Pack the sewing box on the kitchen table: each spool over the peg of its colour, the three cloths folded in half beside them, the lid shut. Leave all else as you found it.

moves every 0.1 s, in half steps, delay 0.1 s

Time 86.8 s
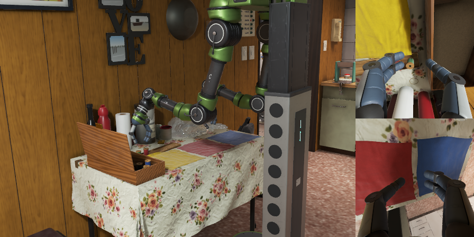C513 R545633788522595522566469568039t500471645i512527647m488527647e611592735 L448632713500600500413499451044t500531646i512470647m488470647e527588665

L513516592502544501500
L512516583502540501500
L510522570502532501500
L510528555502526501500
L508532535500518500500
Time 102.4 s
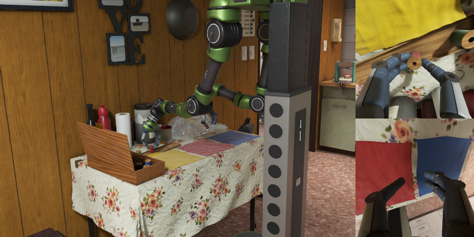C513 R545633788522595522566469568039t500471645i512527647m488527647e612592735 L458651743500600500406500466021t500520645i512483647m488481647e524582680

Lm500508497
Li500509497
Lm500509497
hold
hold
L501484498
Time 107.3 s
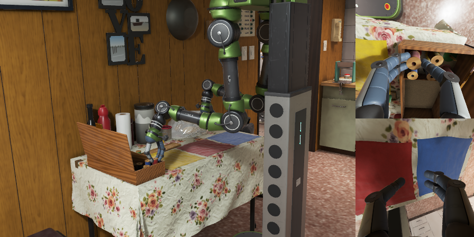C513 R545633788522595522566469568039t500471645i512527647m488527647e611592735 L469642660499600500430500428020t500519645i512483647m488481646e561592639

L502502501
hold
hold
hold
Lt500493498i500507498m500507498
Lt500498499i500502499m500502499
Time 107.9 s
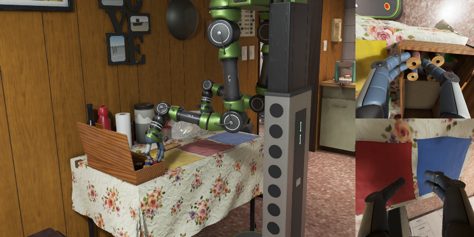C513 R545633788522595522566469568039t500471645i512527647m488527647e611592735 L469642660499600500430499428020t500519645i512483647m488481646e561592639

Lt500501500i500499500m500499500
Lt500502500i500498500m500498500
Lt500503500i500497500m500497500
Li500497500m500497500
hold
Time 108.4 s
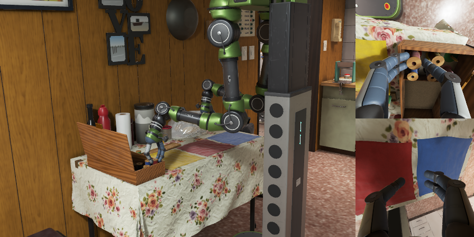C513 R545633788522595522566469568039t500471645i512527647m488527647e611592735 L469642660499600500430500428027t500522645i512480647m488478647e561592639

Lt500501500i500497500
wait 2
L501484498t500507500i500492500m500493500
L501468498
L499446504t500507500i500494500
L494434515500502500500
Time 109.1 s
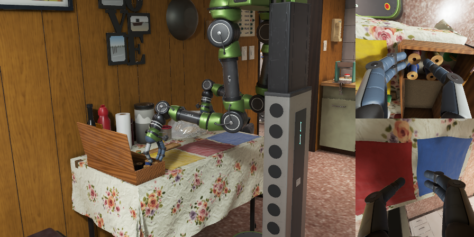C513 R545633788522595522566469568039t500471645i512527647m488527647e611592735 L468641660499600500430500428038t500528645i512473647m488473647e560592639

L482442549500506500500
L467458582501510498500
L453476609501512498500
L448488622501514498500
L447494625500514500500
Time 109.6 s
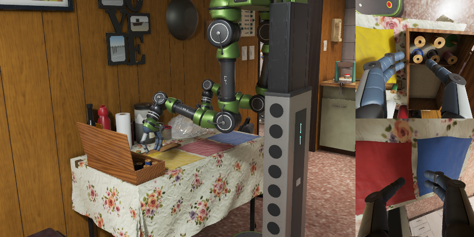C513 R545633788522595522566469568039t500471645i512527647m488527647e611592735 L463631673500600500427500432044t500531645i512470647m488470647e548593645

L449498626500516500500
L449500626502516501500
L449502626502516501500
L447508625502514501500
L448516624502512501500
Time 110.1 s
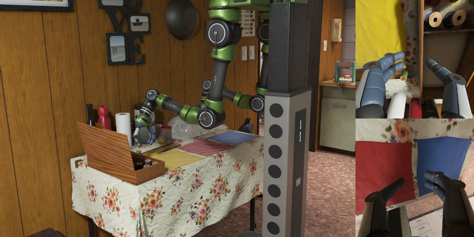C513 R545633788522595522566469568039t500471645i512527647m488527647e611592735 L452631698500600500420500440044t500531645i512470647m488470647e532590658

L453520615502510501500
L458524602502510501500
L467528582500508500500
L474532563500508500500
L485534541
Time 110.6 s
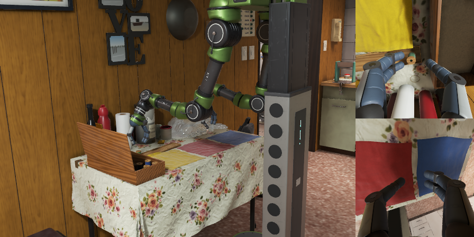C513 R545633788522595522566469568039t500471645i512527647m488527647e612592735 L443636717500600500416500445044t500531645i512470647m488470647e522585669

L491532524
L498524510
L500512504502500501500
hold
L501500498
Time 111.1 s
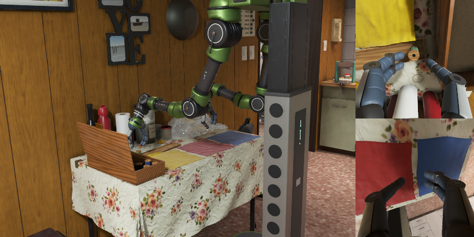C513 R545633788522595522566469568039t500471645i512527647m488527647e612592735 L441641723500600500415500447044t500531645i512470647m488470647e519583673

hold
hold
hold
L503508499
L503518499
L503534499
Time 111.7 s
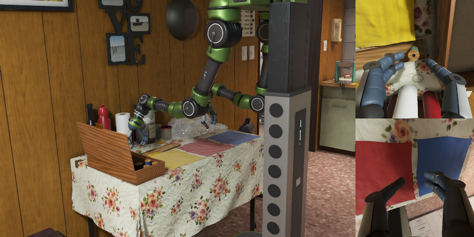C513 R545633788522595522566469568039t500471645i512527647m488527647e612592735 L441642723500600500415500447044t500531645i512470647m488470647e519583673

L502544501
L500546500
L503538499
L503524499
L503512499
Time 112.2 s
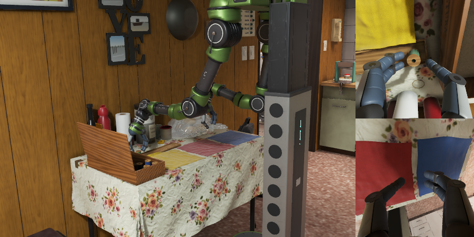C513 R545633788522595522566469568039t500471645i512527647m488527647e612592735 L441649723500600500415500447044t500531645i512470647m488470647e518582673

hold
hold
hold
Lt500496500i500505500m500504500
Lm500505500
Lt500496500i500505500
